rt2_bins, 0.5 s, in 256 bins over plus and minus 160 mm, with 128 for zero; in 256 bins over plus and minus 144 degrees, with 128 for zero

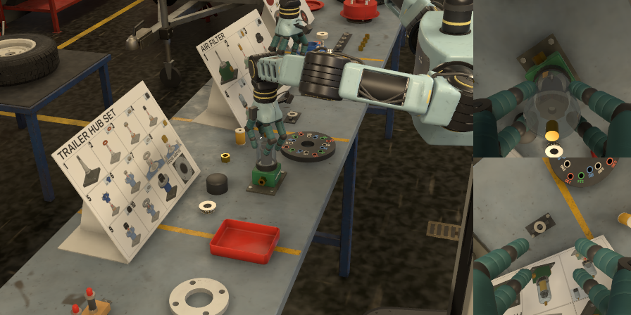R 453 -378 219, 0 0 -100, 69 72 0, 46, tips 19 -31 131, 19 31 131, -19 31 131, -19 -31 131. L 490 -17 116, 0 0 -100, -70 71 0, 32, tips 19 24 130, 19 -24 130, -19 -24 130, -19 24 130. Base. Camera 340 1418 904, 14 -86 -50, -99 -14 -4

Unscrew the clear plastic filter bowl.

0 128 128 128 128 128 128 150 128 128 128 128 128 128 128 128 128 128 128 128 128 128 128 128 128 177 216 128 130 129 128 125 130 128 125 130 128 131 130 128 128 128
